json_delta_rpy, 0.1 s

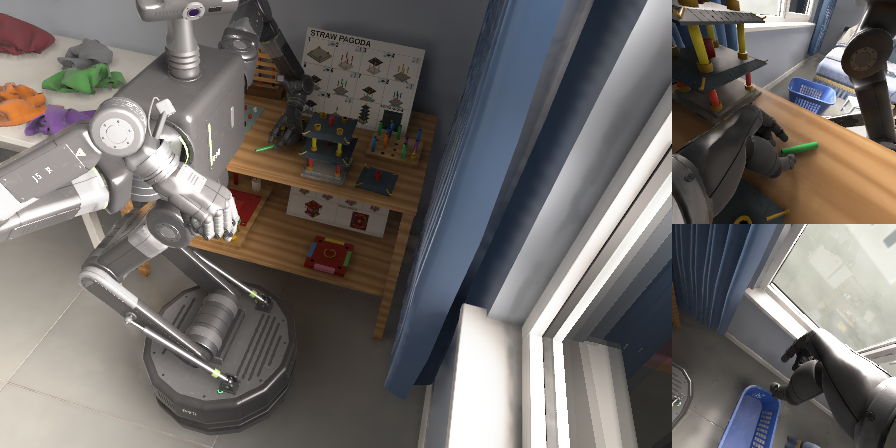R 207 -335 1161, 1 0 -100, 100 8 1, 23, tips 15 20 125, 15 73 125, 7 44 74, -10 40 66, -22 39 59. L 44 440 780, -51 -51 -69, -71 71 0, 12, tips 15 -28 124, 15 -66 126, 6 -44 74, -10 -40 66, -22 -39 59. Base. Camera 500 -852 1757, -12 70 -70, 97 24 8

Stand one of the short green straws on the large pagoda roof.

{"left": {"position": {"x": -0.4, "y": -0.5, "z": -2.4}}}
